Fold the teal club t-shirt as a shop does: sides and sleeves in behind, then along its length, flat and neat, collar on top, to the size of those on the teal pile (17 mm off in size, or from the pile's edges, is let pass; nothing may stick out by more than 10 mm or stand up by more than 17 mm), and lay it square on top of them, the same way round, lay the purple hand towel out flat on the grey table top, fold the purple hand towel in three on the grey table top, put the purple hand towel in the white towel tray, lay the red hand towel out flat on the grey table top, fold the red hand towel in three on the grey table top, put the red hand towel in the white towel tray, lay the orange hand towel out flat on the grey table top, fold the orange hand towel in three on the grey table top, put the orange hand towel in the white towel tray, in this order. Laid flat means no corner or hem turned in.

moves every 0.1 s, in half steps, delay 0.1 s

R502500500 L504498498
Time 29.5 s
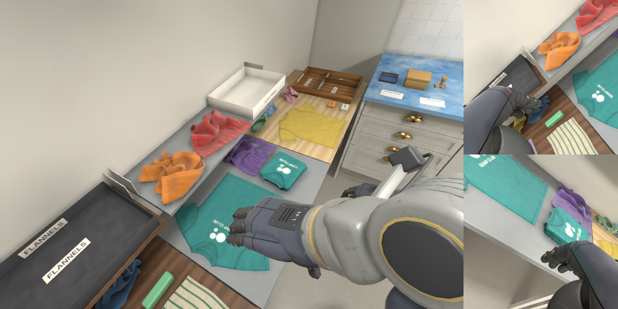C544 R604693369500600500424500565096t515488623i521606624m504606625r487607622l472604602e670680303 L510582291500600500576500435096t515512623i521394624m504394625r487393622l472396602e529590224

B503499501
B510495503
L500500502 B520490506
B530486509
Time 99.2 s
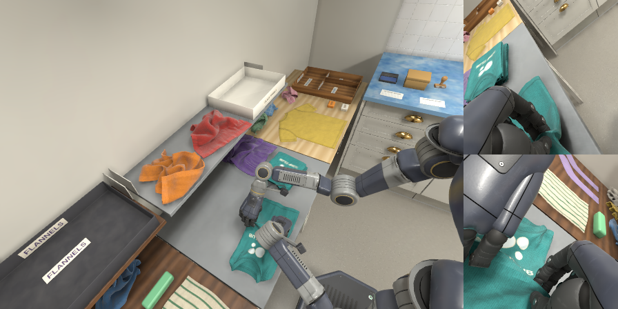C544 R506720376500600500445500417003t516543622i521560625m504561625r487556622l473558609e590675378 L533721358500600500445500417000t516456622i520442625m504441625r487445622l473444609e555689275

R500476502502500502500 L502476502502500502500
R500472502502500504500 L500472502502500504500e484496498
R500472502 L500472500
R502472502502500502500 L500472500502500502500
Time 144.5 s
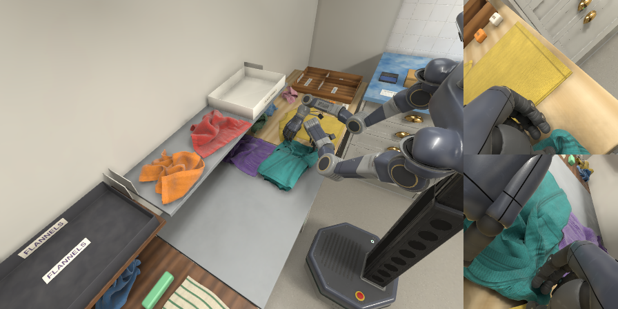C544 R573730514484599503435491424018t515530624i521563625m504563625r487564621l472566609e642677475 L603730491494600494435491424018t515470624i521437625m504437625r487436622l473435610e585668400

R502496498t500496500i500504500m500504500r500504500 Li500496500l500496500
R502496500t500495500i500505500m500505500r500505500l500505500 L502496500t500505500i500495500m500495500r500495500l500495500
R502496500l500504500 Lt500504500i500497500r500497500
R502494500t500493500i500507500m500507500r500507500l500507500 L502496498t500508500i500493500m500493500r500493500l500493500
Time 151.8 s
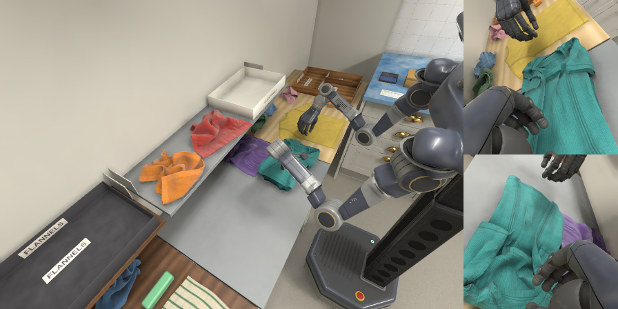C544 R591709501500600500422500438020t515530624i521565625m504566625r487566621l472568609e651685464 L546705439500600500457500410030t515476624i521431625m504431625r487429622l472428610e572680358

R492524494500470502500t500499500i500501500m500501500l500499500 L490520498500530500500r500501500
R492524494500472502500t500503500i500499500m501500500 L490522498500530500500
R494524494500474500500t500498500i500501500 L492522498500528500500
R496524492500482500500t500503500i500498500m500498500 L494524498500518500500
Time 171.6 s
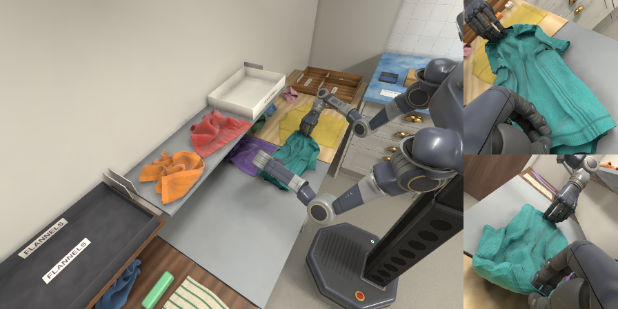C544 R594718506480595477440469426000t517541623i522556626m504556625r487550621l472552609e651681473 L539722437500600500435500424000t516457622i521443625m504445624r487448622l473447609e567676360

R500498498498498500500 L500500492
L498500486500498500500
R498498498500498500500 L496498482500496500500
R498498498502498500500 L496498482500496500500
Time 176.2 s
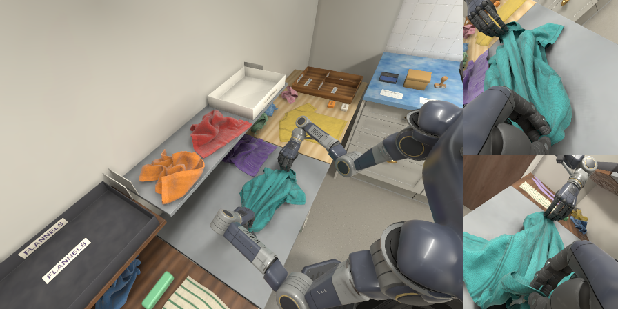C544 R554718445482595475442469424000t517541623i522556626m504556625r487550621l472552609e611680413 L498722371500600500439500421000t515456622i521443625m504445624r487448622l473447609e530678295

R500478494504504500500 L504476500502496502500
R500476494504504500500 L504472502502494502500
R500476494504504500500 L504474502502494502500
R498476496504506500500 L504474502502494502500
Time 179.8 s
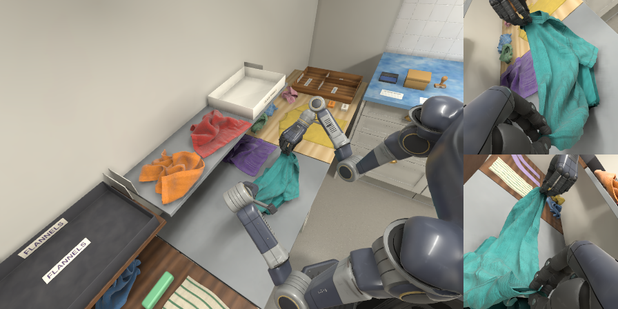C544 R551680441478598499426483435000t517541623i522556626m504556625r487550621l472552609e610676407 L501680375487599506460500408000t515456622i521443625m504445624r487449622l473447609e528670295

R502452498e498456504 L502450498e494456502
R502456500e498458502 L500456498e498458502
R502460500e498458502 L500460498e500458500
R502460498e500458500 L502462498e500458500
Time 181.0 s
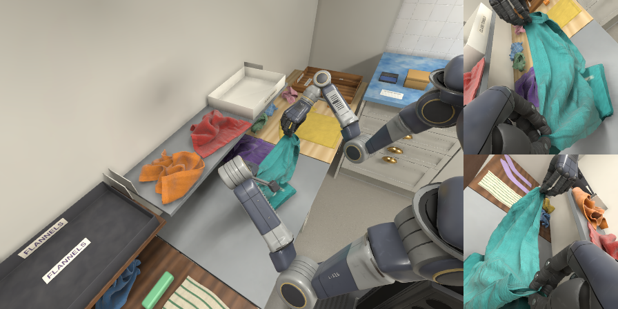C544 R551655441478598499426483435000t517541623i522556626m504556625r487550621l472552609e610651407 L501655375487599505460500408000t515456622i521443625m504445624r487449622l473447609e529644295

hold
hold
hold
hold
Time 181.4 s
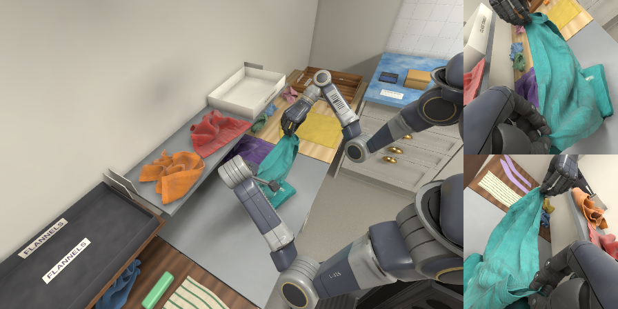C544 R551656441478598499426483435000t517541623i522556626m504556625r487550621l472552609e610651407 L501656375487599505460500408000t515456622i521443625m504445624r487449622l473447609e529645295

hold
hold
hold
hold
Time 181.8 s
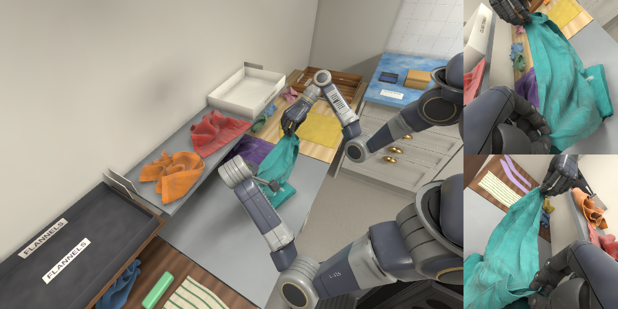C544 R551655441478598499426483435000t517541623i522556626m504556625r487550621l472552609e610651407 L501656375487599505460500408000t515456622i521443625m504445624r487449622l473447609e529645295

hold
hold
hold
hold
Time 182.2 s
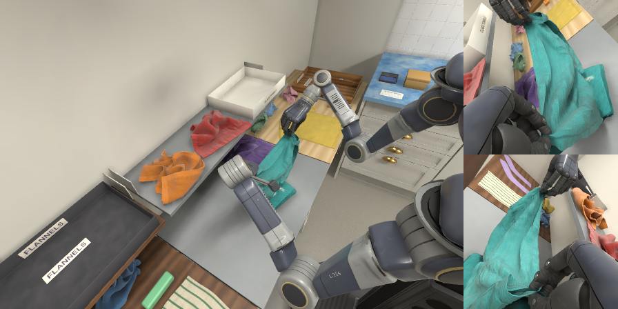C544 R551656441478598499426483435000t517541623i522556626m504556625r487550621l472552609e610651407 L501656375487599505460500408000t515456622i521443625m504445624r487449622l473447609e529645295

hold
hold
hold
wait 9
R494504486500502500500 L498484492502500504500
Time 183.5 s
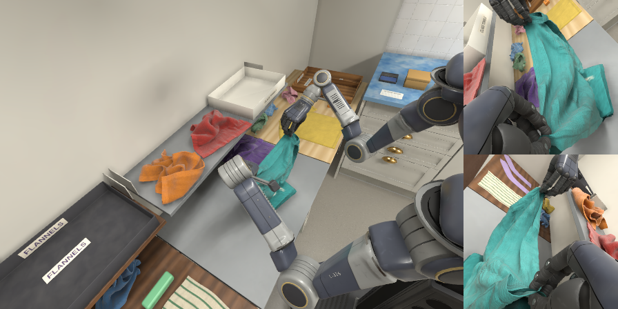C544 R551656441478598499426483435000t517541623i522556626m504556625r487550621l472552609e610651407 L501655375487599506460500408000t515456622i521443625m504445624r487449622l473447609e529645295

R486512474500504498500 L496472486504500506500
R482516468500504498500 L494468482504502508500
R482516468502504498500 L494468480504502508500
R482514470502506498500 L494468482504500508500
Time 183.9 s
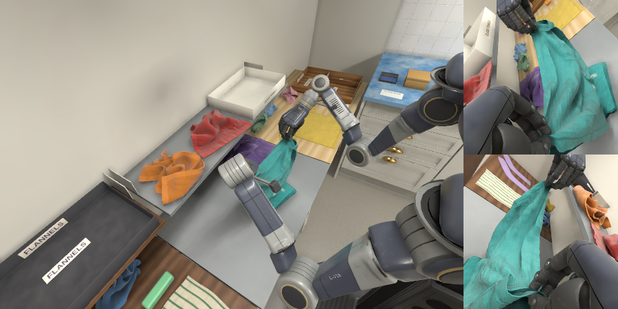C544 R547659435479598500424484437000t517541623i522556626m504556625r487550621l472552609e611653402 L499649372482598509459500409000t515456622i521443625m504445624r487449622l473447609e527644293

R484516470500506498500 L494470484502500508500
R484516470500504498500 L494470484502500508500
R484516470500504498500 L494468484504500508500
R482514470500506498500 L496468482504502506500
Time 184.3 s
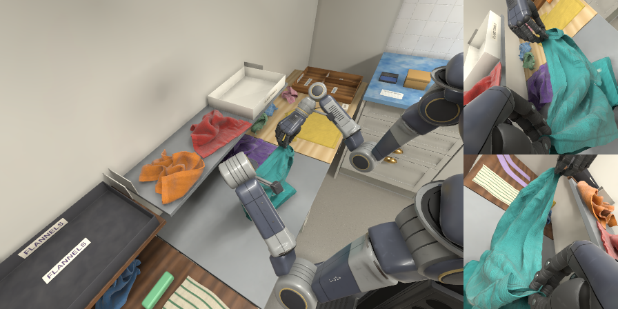C544 R543663428482598501421486440000t517541623i522556626m504556625r487550621l472552609e613655398 L497642369475596511459500409000t515456622i521443625m504445624r487449622l473447609e526643292

R482514470 L496468482502502506500
R484514472500504500500 L494468484502500508500
R484516470500506500500 L494470484504500508500
R484516470500506498500 L496470484504500508500
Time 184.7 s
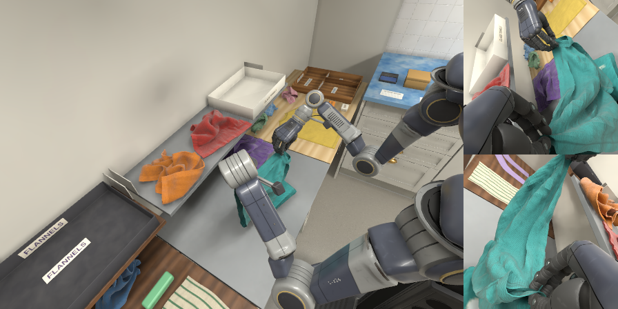C544 R539666423482598501419486443000t516541623i522556626m504556625r487550621l472552609e615656394 L496636366471595513459500409000t515456622i521443625m504445624r487449622l473447609e524641291

R484516470500504498500 L496468484504502508500
R482514472500504498500 L496468484504502508500
R482514472502504498500 L494470484502500508500
R484516470502504498500 L494470484502500508500
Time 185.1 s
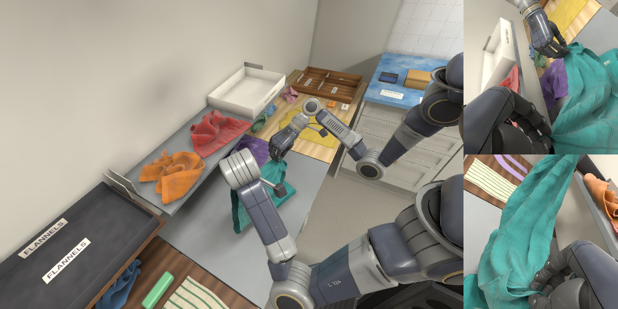C544 R535670417485599502417488446000t516541623i522556626m504556625r487550621l472552609e616657391 L494629362465592516458500409000t515456622i521443625m504445624r487449622l473447609e522639290

R484516470500506498500 L494470484504500508500
R484514472 L496468484504500508500
R484514470500504500500 L496468484504502506500
R484516470500506498500 L496470484504502506500
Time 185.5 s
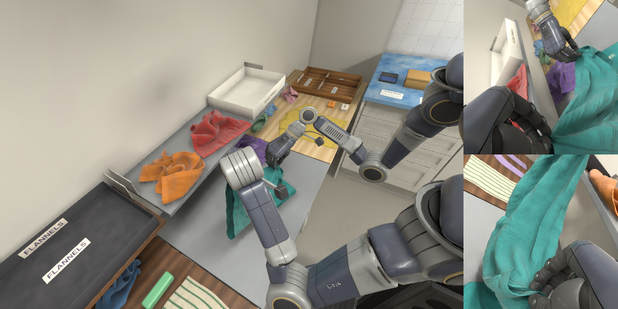C544 R531674410486599503415489449000t516541623i522556626m504556625r487550621l472552609e617658389 L492622359460590519457500409000t515456622i521443625m504445624r487449622l473447609e519637289

R482516472500506498500 L494470484504500508500
R482516472500504498500 L494468484502500508500
R486514472500504500500 L496470484502500508500
R492508484 L500482490
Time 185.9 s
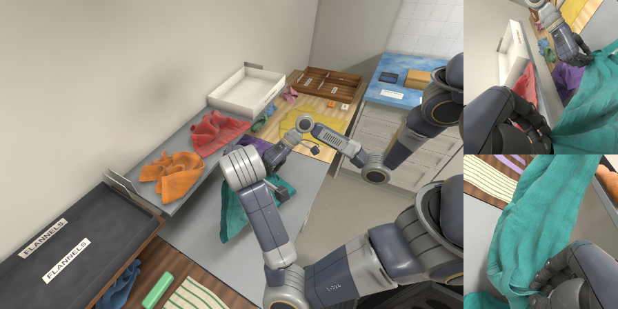C544 R526677404488599503413491452000t516541623i522556626m504556625r487550621l472552609e618658387 L490616356455587521457500410000t515456622i521443625m504446624r487449622l473447609e517634287

hold
R502498500500500500500
hold
hold
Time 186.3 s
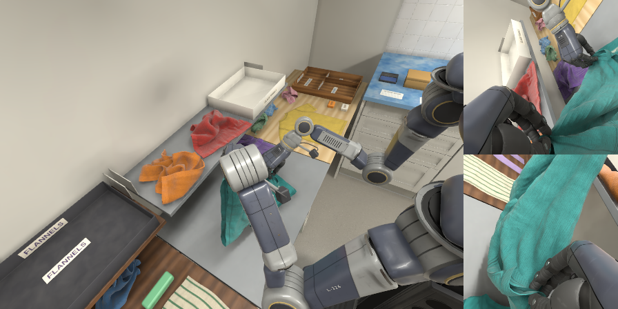C544 R526678403488599504413491452000t516541623i522556626m504556625r487550621l472552609e618658387 L490615355455587521457500410000t515456622i521443625m504446624r487449622l473447609e517634287

hold
hold
L504498500
hold
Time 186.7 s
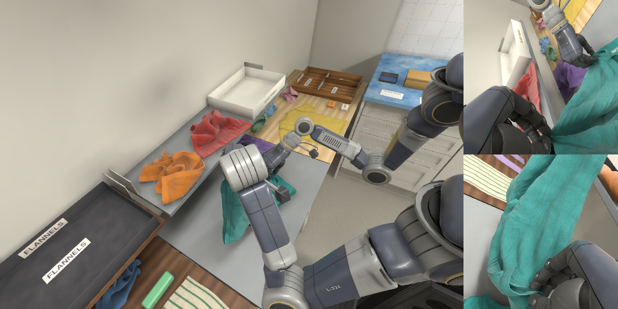C544 R526678403488599504413491452000t516541623i522556626m504556625r487550621l472552609e618658387 L490615355455587521457500410000t515456622i521443625m504446624r487449622l473447609e517634287

hold
hold
hold
Rt500511496i499491497m500496498r500501500l500501500
Rt499505499i499495498m500498499r500504501l500504500
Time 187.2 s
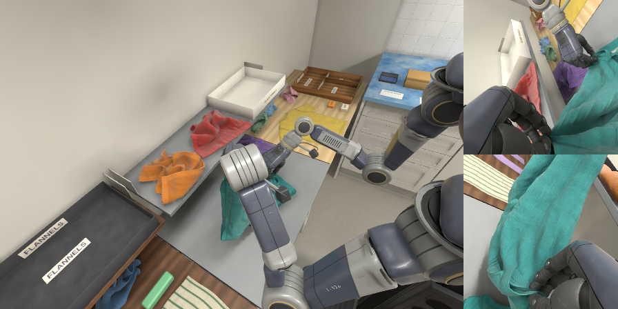C544 R526678403488599503413491452000t516541623i522556626m504556625r487550621l472552609e618658387 L490615355455587521457500410000t515456622i521443625m504446624r487449622l473447609e517634287

Rt499494501i499504500m500504500r500508500l500510500
R504498500t499492501i499506500m500506500r501508500l500508500
Rt499491501i500506500m500506500r500508500l500507500
Rt499495501m500503500l500504500
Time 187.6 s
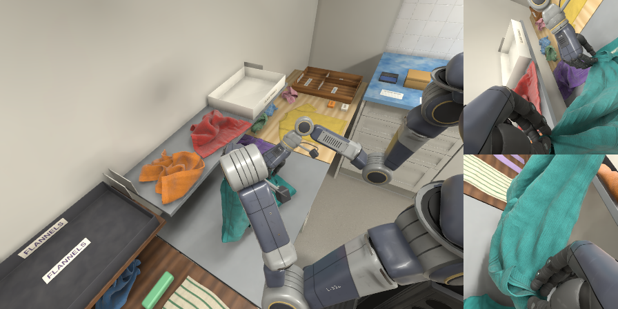C544 R526678403488599504413491452012t515534624i521561626m504561625r488559621l472561609e618658387 L490615355455587521457500410000t515456622i521443625m504446624r487449622l473447609e517634287

Rt500498500i500501500
Rr500502500
R504500500t500497500i500503500m500503500r500504500l500504500
R504500502t500499500i500501500m500501500r500501500l500501500
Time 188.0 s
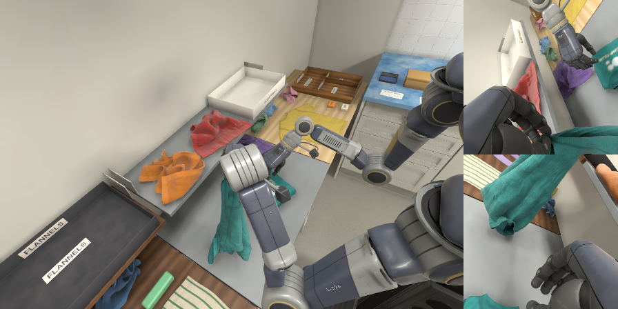C544 R526678403488599504413491452016t515531624i521562626m504563625r487563622l472565609e618658387 L490615355455587521457500410000t515456622i521443625m504446624r487449622l473447609e517634287

Rt500494500i500506500m500506500r500506500l500506500
R504498502t500498500i500502500m500502500r500502500l500502500
R504498502t500492500i500508500m500507500r500508500l500508500
R504498504
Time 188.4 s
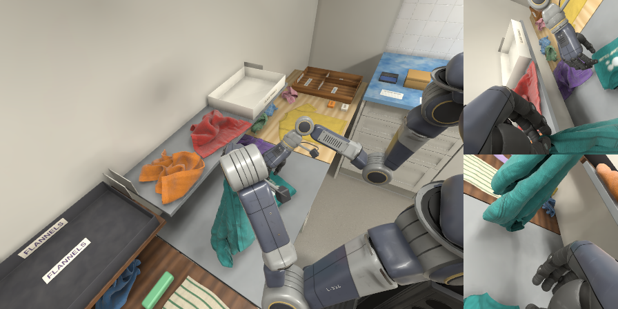C544 R526678404488599504413491452026t515527624i521567626m504567625r487568622l472570609e618658387 L490615355455587521457500410000t515456622i521443625m504446624r487449622l473447609e517634287

R506500504500506498500
R510500506498516498500i500501500m500502500
R516500508498522498500
R520498510498524496500
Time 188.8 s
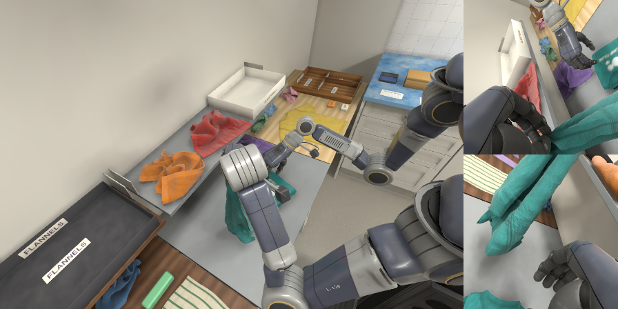C544 R528678406490599504408492461035t515522624i521572626m504572625r487573622l472574609e620658386 L490615355455587521457500410000t515456622i521443625m504446624r487449622l473447609e517634287

R526500514498524496500
R532502518498524498500
R540502520498524498500
R544500524498524496500
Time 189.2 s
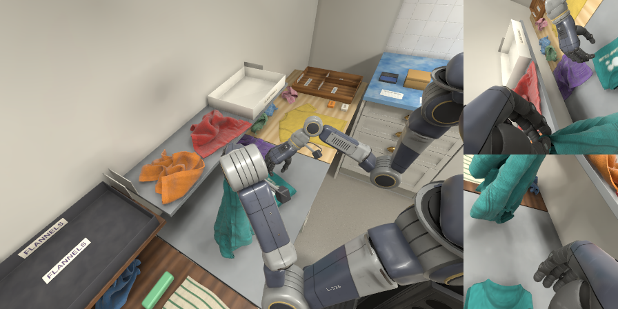C544 R535678409493600503402494479035t515522624i521572626m504572625r487573622l472574609e626659383 L490615355455587521457500410000t515456622i521443625m504446624r487449622l473447609e517634287

R548502526498524496500
R552502528498522496500
R558502530498522496500
R562504532498524496500
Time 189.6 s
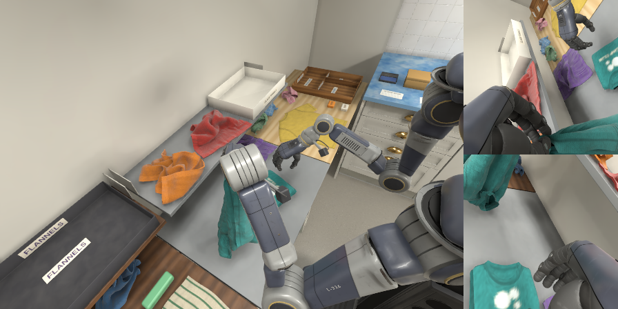C544 R546679416496600503400496497035t515522624i521572626m504572625r487573622l472574609e632660378 L490615355455587521457500410000t515456622i521443625m504446624r487449622l473447609e517634287

R564504532496524498500
R566504536496524498500
R568504536498522496500
R570504538498522496500
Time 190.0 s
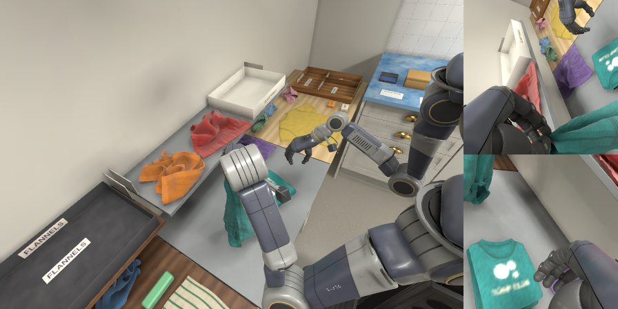C544 R560680423498600501401498515035t515522624i521572626m504572625r487573622l472574609e638659373 L490615355455587521457500410000t515456622i521443625m504446624r487449622l473447609e517634287

R554502528498518496500
R526500512500508498500
hold
hold
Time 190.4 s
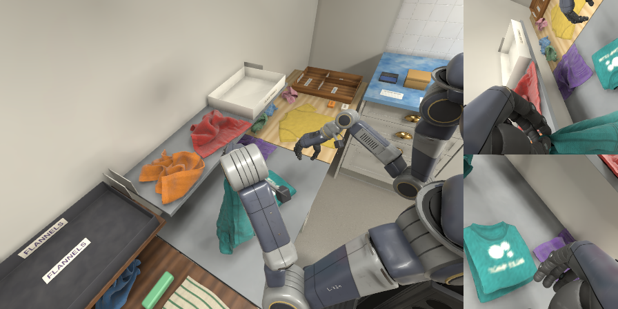C544 R567680427500600500403500523035t515522624i521572626m504572625r487573622l472574609e640659370 L490615355455587521457500410000t515456622i521443625m504446624r487449622l473447609e517634287

hold
hold
hold
hold
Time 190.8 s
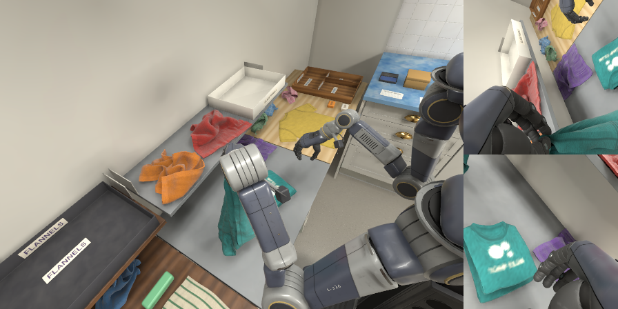C544 R567680427500600500403500523035t515522624i521572626m504572625r487573622l472574609e640659371 L490615355455587521457500410000t515456622i521443625m504446624r487449622l473447609e517634287

hold
hold
hold
hold
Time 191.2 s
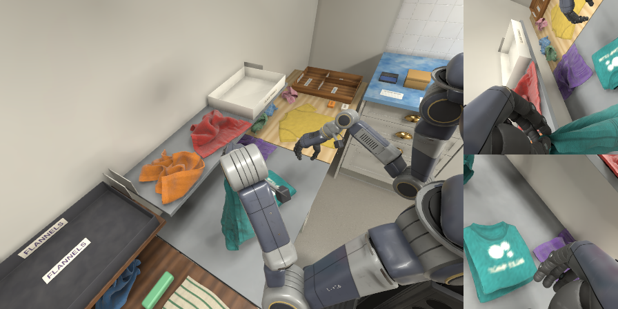C544 R567680427500600500403500523035t515522624i521572626m504572625r487573622l472574609e640659371 L490615355455587521457500410000t515456622i521443625m504446624r487449622l473447609e517634287

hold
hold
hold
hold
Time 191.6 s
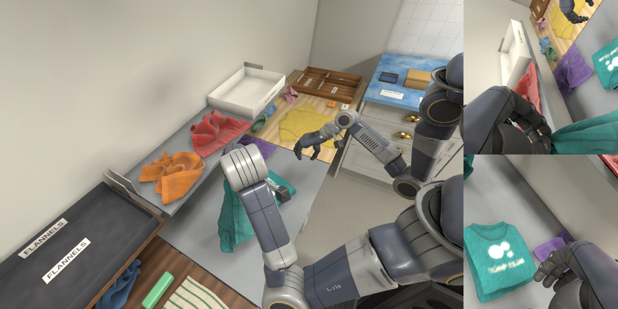C544 R567680427500600500403500523035t515522624i521572626m504572625r487573622l472574609e640659371 L490615355455587521457500410000t515456622i521443625m504446624r487449622l473447609e517634287

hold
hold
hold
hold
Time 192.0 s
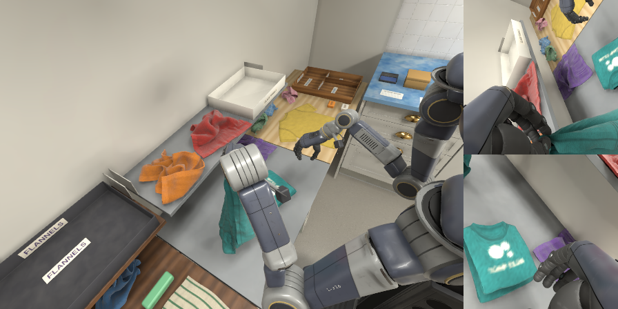C544 R567680427500600500403500523035t515522624i521572626m504572625r487573622l472574609e640659371 L490615355455587521457500410000t515456622i521443625m504446624r487449622l473447609e517634287

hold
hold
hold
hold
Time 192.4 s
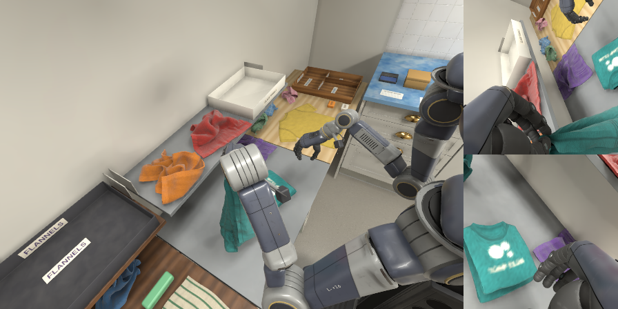C544 R567680427500600500403500523035t515522624i521572626m504572625r487573622l472574609e640659371 L490615355455587521457500410000t515456622i521443625m504446624r487449622l473447609e517634287

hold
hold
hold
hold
